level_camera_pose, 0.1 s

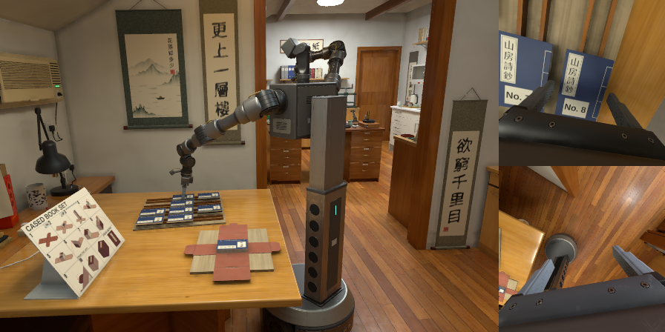R 355 127 2368, 0 100 0, 72 0 69, 110. L -411 657 1906, -18 98 -2, -15 0 99, 98. Base. Camera 706, 0 25 97, 100 2 0
R589532842500600500572500569110 L397664727482598498485500599098 B500500500

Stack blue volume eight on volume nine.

L397667727483599498485500599098
